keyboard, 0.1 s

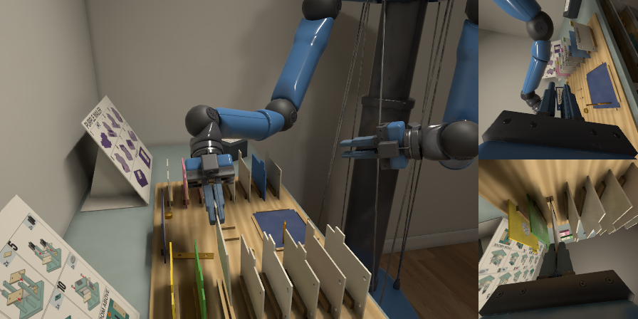R -39 329 549, 19 65 -74, 98 -6 19, 6. L 256 248 724, -81 27 52, 21 96 -17, 16. Base. Camera 489, 0 36 93, 100 -1 0

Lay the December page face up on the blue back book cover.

R> a5 r19 w13 k1 e1 l3 x6 L> a8 r2 w2 q1 j4
